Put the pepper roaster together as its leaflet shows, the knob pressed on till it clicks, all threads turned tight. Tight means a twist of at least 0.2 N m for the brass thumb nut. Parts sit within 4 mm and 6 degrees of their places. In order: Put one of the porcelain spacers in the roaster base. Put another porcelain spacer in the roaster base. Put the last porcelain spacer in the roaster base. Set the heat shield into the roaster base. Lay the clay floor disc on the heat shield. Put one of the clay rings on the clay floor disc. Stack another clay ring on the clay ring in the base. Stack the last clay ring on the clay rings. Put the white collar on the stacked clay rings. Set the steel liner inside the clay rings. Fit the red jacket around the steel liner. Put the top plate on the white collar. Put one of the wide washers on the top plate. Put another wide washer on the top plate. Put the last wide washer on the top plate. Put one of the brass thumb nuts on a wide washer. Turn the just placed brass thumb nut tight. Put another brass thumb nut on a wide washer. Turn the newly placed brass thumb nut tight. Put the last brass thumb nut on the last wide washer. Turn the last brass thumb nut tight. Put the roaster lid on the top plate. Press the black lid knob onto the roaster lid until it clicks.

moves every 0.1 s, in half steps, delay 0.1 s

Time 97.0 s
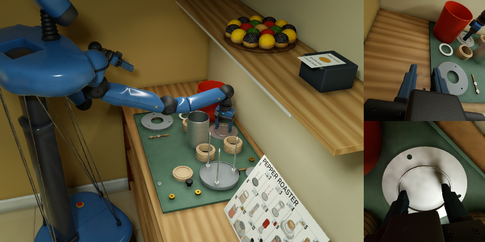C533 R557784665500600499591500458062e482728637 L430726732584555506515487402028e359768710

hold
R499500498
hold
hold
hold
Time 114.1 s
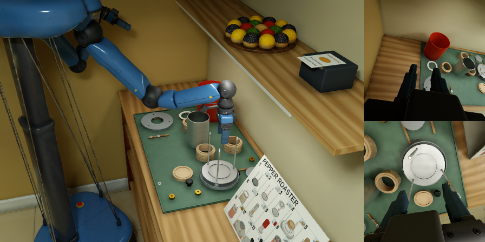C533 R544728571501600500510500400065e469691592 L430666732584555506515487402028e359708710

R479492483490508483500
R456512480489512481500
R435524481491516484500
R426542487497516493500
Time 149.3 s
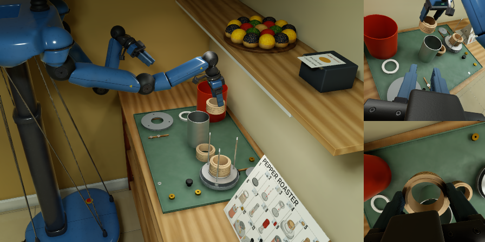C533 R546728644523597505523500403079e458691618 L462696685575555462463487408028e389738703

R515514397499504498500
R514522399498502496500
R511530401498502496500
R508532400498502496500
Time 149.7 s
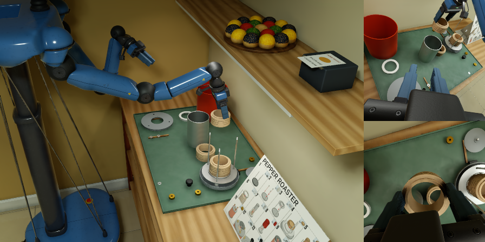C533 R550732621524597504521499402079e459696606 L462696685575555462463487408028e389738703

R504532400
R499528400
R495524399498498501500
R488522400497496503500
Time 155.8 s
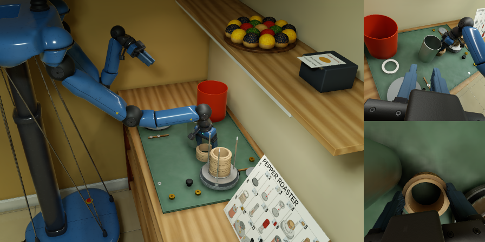C533 R532774613513598517579500439078e444719597 L462696685575555462463487408028e389738703

hold
R500500500500500500492
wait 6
R499480498
R503458497
R510438489499502498500
R517424479499506498500
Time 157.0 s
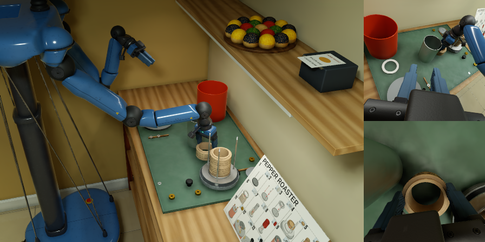C533 R532770613513598517579500439078e445719597 L462696685575555462463487408028e389738703

R525412473500508500500
R532406468500510500500
R536404467499512498500
R536406467499512498500
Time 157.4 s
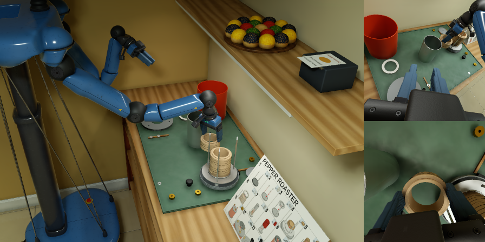C533 R538752607515598516576499434078e451711595 L462696685575555462463487408028e389738703

R537406464499512498500
R534406459499512498500
R532408453497512499500
R526412449497512499500
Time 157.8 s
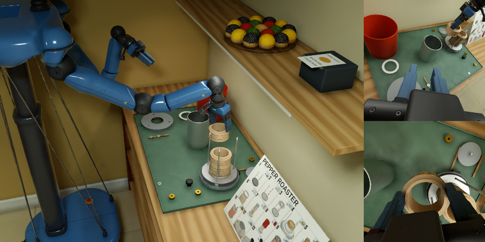C533 R546731599517598514569498428078e459698591 L462696685575555462463487408028e389738703

R514428443497512499500
R500446436498512501500
R488472429499512503500
R484492429499512503500
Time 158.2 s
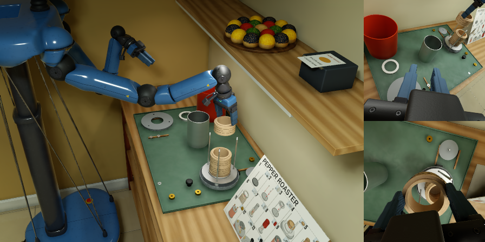C533 R549716586518598510562497422078e464686586 L462696686575555462463487408028e389738703

R486518443499510503500
R489536461500508500500
R494558481502508499500
R499572494504510498500
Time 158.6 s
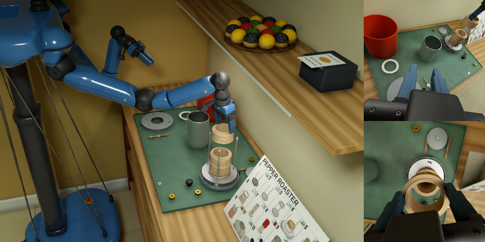C533 R546719574517598509556498417078e462690580 L462696685575555462463487408028e389738703

R500568500504508500500
R497552499502506499500
R497526499
hold
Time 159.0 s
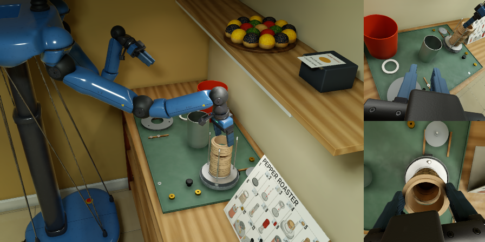C533 R546734573519598510551499414078e459697579 L462696685575555462463487408028e389738703

hold
R498496501
hold
R500500500501500502500
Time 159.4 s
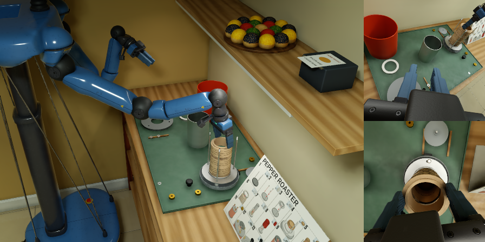C533 R546735573519598510550499414078e458697579 L462696685575555462463487408028e389738703

R500504500503500501500
R500504500
R498506501
R498506501
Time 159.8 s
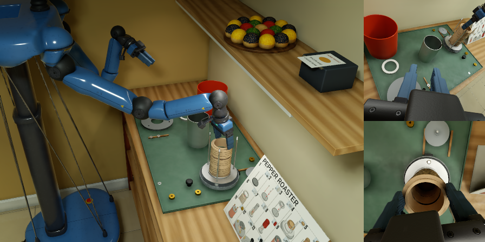C533 R546736573518598511550500414078e459697579 L462696685575555462463487408028e389738703

R498506501
R498504501
R498502501
hold
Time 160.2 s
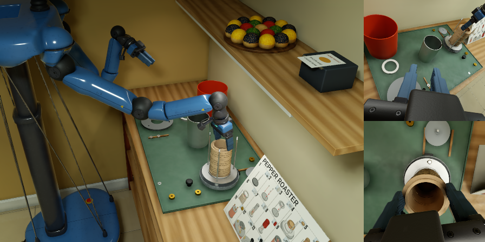C533 R546738573518598511550500414078e458698579 L462696685575555462463487408028e389738703

hold
R500502500501500502510
R500502500501500502508
hold
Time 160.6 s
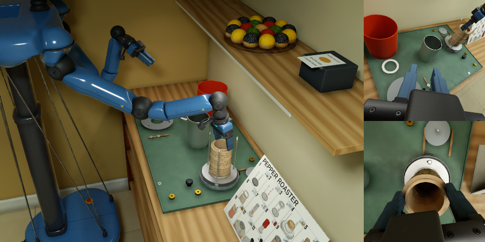C533 R546738573518598511550500414078e458697579 L462696685575554462463487408028e389738703

hold
hold
hold
R501492502
R502476504
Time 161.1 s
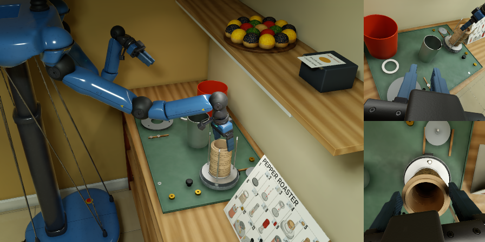C533 R546738573518598511550501414086e459697579 L462696685575555462463487408028e389738703

R501468517501500497500
R496472541
R491482568501498497500
R486490587503498497500
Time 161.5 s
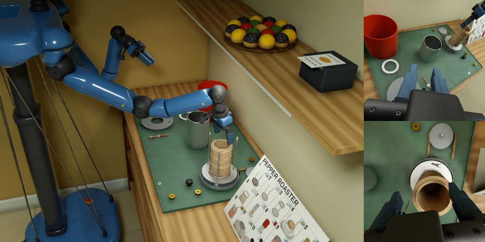C533 R546732579519597512551500414086e459697581 L462696685575555462463487408028e389738703

R486500601505498496460
R487508604504496494460
R487512604504496494460
R487514604504496494500
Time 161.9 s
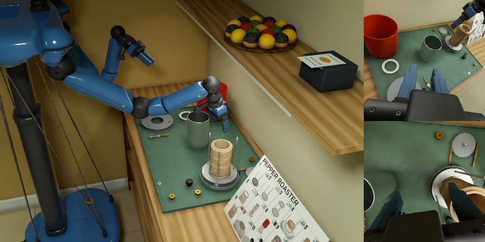C533 R543733601523596514553500415086e456704591 L462696686575555462463487408028e389738703

R488516606504496494500
R488516606505496496465
R487516604505496496500
R486516602504496494500
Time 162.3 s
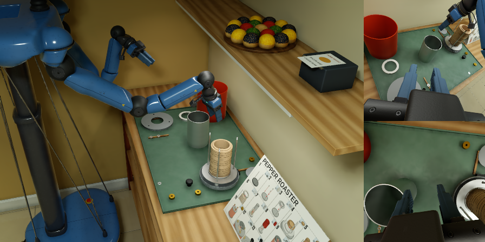C533 R541737625526595518555501417046e452709602 L462696685575555462463487408028e389738703

R486516602506496493500
R485518603506496493500
R482522602504496494500
R479528599504496494500
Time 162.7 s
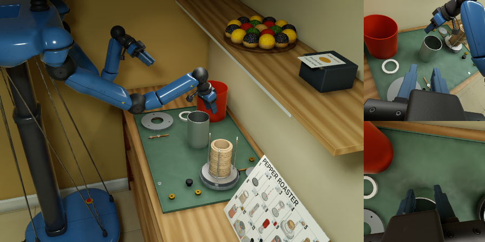C533 R538741648530593522557500418036e448712612 L462696685575555462463487408028e389738703

R470534594504498494500
R458538587504498494500
R451542581504498494500
R446544576505498496500
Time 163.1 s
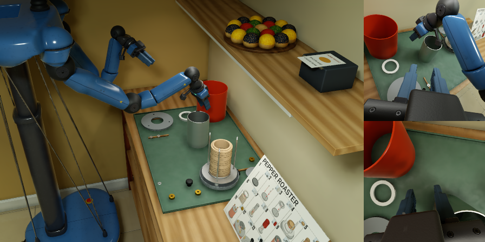C533 R530749668534591525559500419036e442716621 L462696686575555462463487408028e389738703

R444544575503498497500
R442546576503498497500
R441546574505498496500
R443546574505498496500
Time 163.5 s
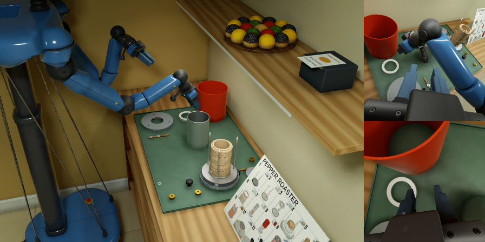C533 R518759685536589527560500420036e432722626 L462696685575555462463487408028e389738703

R443544574505498496500
R444544571503500497500
R448540560503500497500
R459530547503498497500
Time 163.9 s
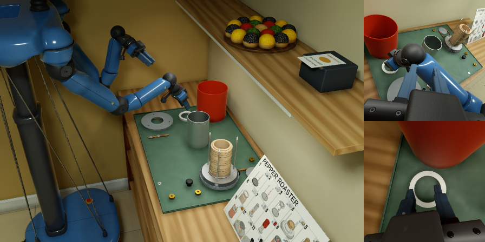C533 R505769701539587530560500420036e423726631 L462696685575555462463487408028e389738703

R475518528
R490506513
hold
hold
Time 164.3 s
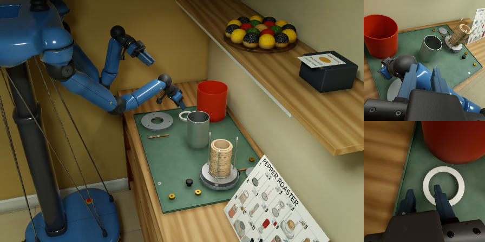C533 R501773707539587531561500421036e420727633 L462696686575555462463487408028e389738703

hold
hold
R506512504
R512524508
R512532508
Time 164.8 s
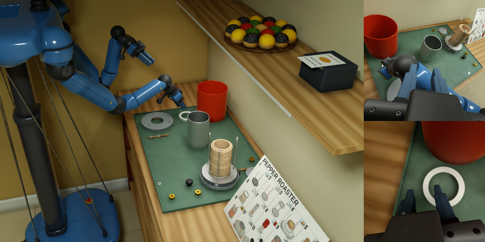C533 R501774707539587531561500421036e421726634 L462696685575555462463487408028e389738703

R511536506
R507532506
R503524503
R498514501
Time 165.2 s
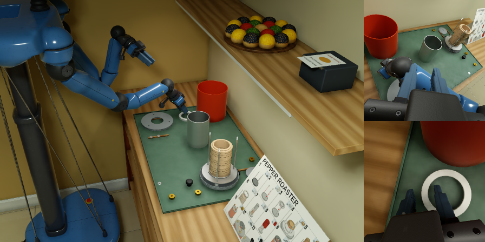C533 R504781709539587531561500421036e423724636 L462696686575555462463487408028e389738703

hold
hold
R499500498500500500473
hold
hold
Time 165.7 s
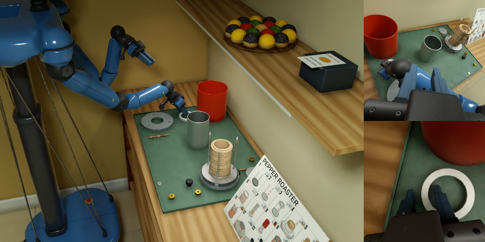C533 R504783709539587531561500421036e423723636 L462696685575555462463487408028e389738703

R500498500
hold
hold
hold
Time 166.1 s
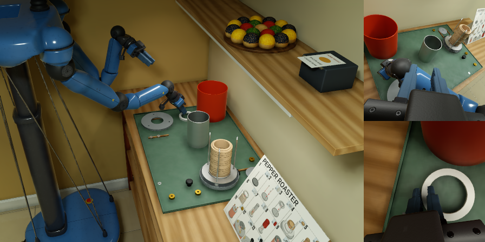C533 R504783709539587531561500421013e423723636 L462696686575555462463487408028e389738703

hold
R500500500499500498495
hold
R498500501500500500500
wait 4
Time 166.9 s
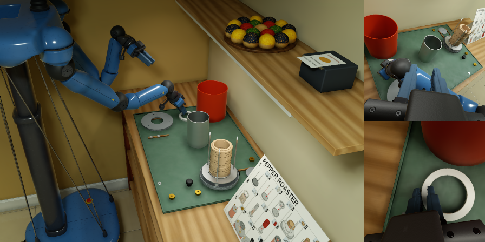C533 R504783709540586531561500421013e423723636 L462696685575555462463487408028e389738703

R499478498
R498456495
R496440482500504500500
R495432465498506501500
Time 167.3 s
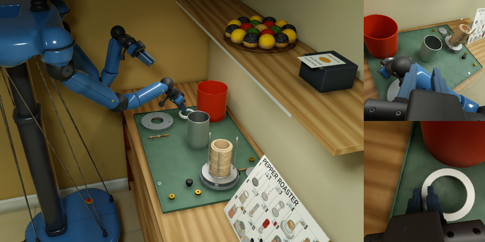C533 R503777708540587531561500421013e422724635 L462696686575555462463487408028e389738703

R506422449497508499500
R519416439497510499500
R529416432497510499500
R534416430497510499500
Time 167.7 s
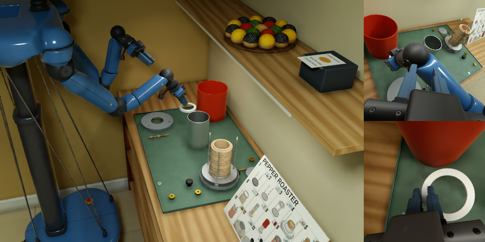C533 R505759696542587527556499417013e421728631 L462696685575554462463487408028e389738703

R536420429497510499500
R537424426497510499500
R538434418499512498500
R538446409499512498500
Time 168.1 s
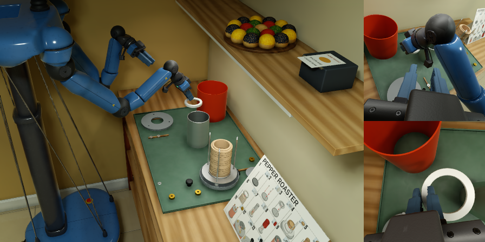C533 R513742680545587523549497413013e427726627 L462696686575555462463487408028e389738703

R538462402500510500500
R538470398500510500500
R537474396500512500500
R535476397500512500500
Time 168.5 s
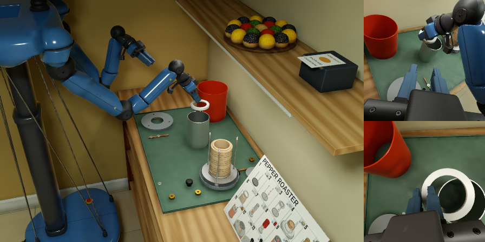C533 R522734658546586519542498409013e432725619 L462696685575555462463487408028e389738703

R535476397500510500500
R535476397500510500500
R535478397500512500500
R535478397498512501500
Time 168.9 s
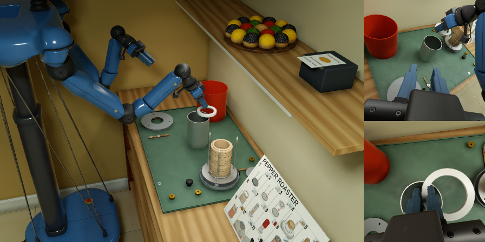C533 R529729635548587516534498406013e437724610 L462696686575555462463487408028e389738703

R533478398498510501500
R535478397499510498500
R534480395499510498500
R532480396500512500500
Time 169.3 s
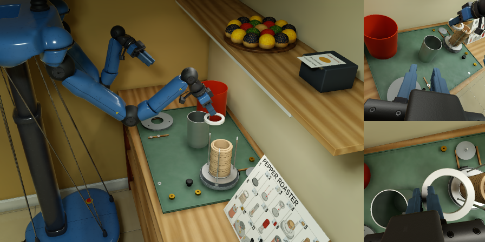C533 R537725612549587511526498404013e443721600 L462696686575555462463487408028e389738703

R531488397500512500500
R527496398500510500500
R517516416500510500500
R507532438502510499500
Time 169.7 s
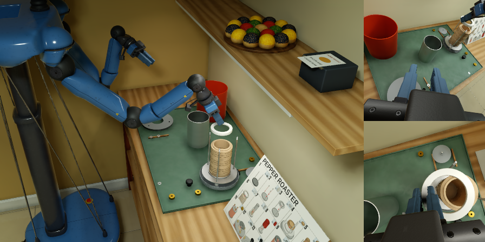C533 R544723589549587508518499402013e448716590 L462696685575555462463487408028e389738703

R499544459502508499500
R498544475502506499500
R498528490
R499508498
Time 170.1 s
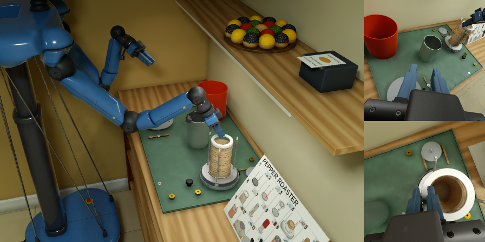C533 R544733581550587507513500401013e445719585 L462696685575555462463487408028e389738703

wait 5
R498498501
hold
hold
hold
R499500498
R500506500
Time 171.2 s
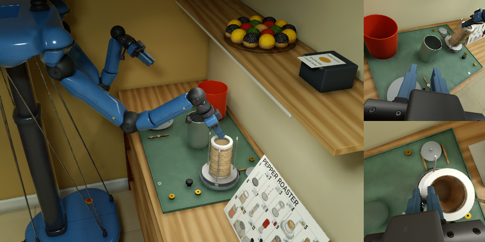C533 R544733581550586507513500401013e444719585 L462696685575555462463487408028e389738703

R500510500
R500508500
R500508500
R498508501
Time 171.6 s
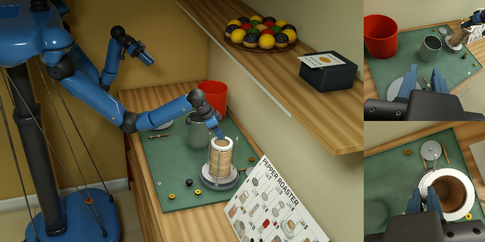C533 R544735581550587507513500401013e444720585 L462696685575555462463487408028e389738703

R498506501
R500502500
hold
hold
hold
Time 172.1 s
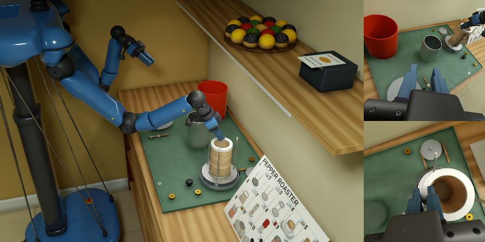C533 R544736581550586507513500401013e443720585 L462696685575555462463487408028e389738703

hold
R499502498
hold
hold
R500502500500498500512
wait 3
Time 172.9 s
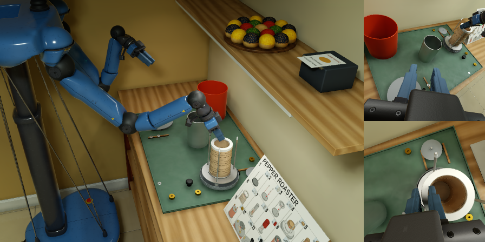C533 R544737581550586507514500401024e443720585 L462696685575555462463487408028e389738703

hold
R500498500
R500488500
R498472501
R493466510
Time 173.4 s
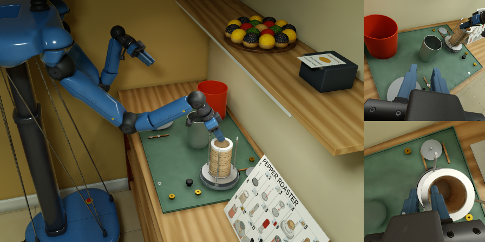C533 R544736581550586507514500401025e443720585 L462696685575555462463487408028e389738703

R489470525502498499500
R480478544501496497503
R470492566500494496500
R463504580501494493500
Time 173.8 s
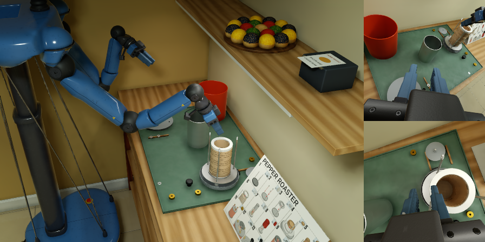C533 R542729586551586508515501401025e444720587 L462696685575555462463487408028e389738703

R459510584501494493500
R459514584501494493500
R459516584502492495500
R458518582502492495500
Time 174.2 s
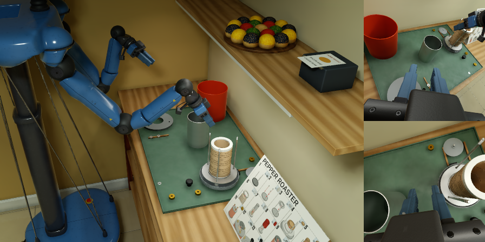C533 R533731605555583511520500402028e435728595 L462696686575555462463487408028e389738703

R459516580501494493500
R463514569500494496500
R472512554501494497500
R484506533
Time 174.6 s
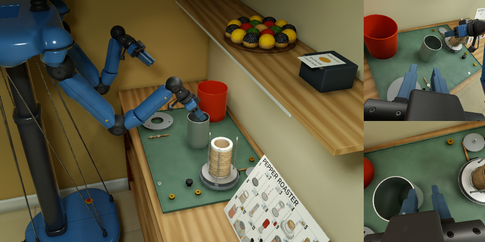C533 R524735622557581515525500403028e426734601 L462696685575555462463487408028e389738703

hold
R498500501
hold
hold
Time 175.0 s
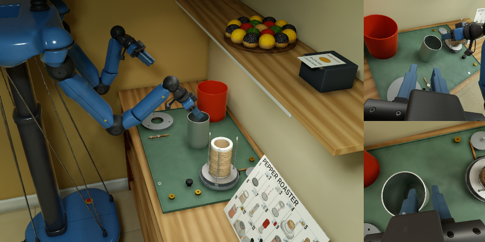C533 R522736626558580516526500403028e424735603 L462696685575555462463487408028e389738703

R510510502
R518524507499500498500
R520534506
R518538505
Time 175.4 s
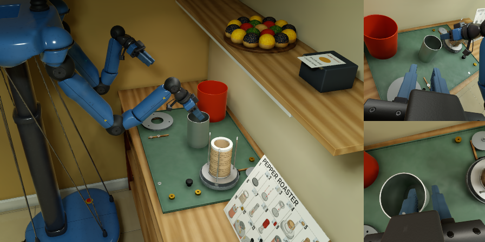C533 R524739627558580516526500404028e424735603 L462696685575555462463487408028e389738703

R512534503
R505526502
R500512500
hold
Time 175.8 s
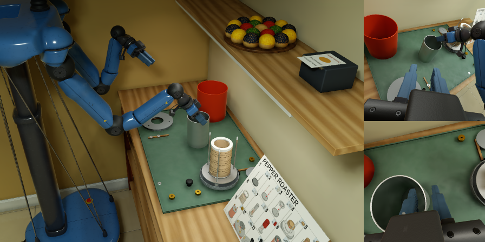C533 R527746628558580516526500404028e423736603 L462696685575555462463487408028e389738703

hold
R500500500500500500472
hold
hold
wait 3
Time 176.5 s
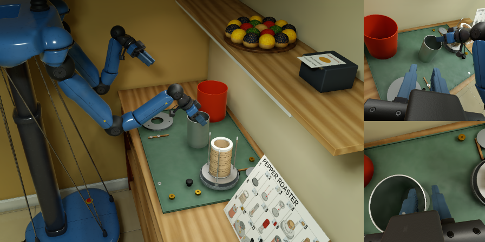C533 R527746628558580516526500404028e423736603 L462696685575555462463487408028e389738703

hold
hold
hold
hold
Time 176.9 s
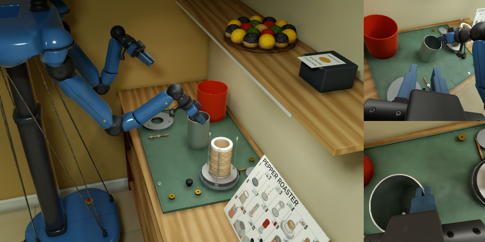C533 R527746628558580516526500404003e423736603 L462696686575555462463487408028e389738703

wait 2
R499478498
R502456495
R512436482502500499500
R519424465
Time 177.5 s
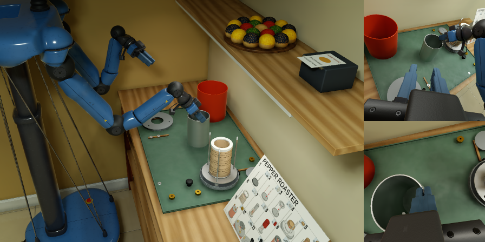C533 R527742627558580515526499404002e425735603 L462696685575555462463487408028e389738703

R526420449504502498500
R531420438
R535422432
R535424432504500498500
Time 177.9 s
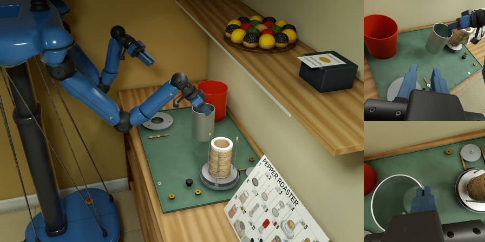C533 R533726617559579516526501403002e435728599 L462696686575555462463487408028e389738703

R536426434505502496500
R535424432
R533424433504502498500
R533424433
